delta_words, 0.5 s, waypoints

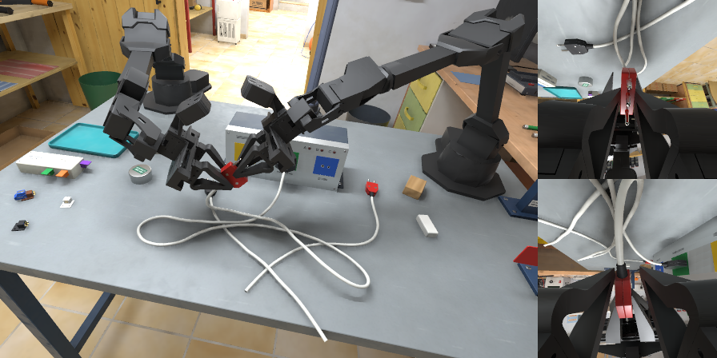R -48 350 434, 84 54 4, -8 5 100, 28. L -30 325 433, -73 67 -13, 10 -8 -99, 13. Camera 1278, 5 62 78, 100 -8 0

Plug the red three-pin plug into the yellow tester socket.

R left 1 down 1 near 1 tipaway 0 close 20 L left 1 away 3 tipaway 0 close 5
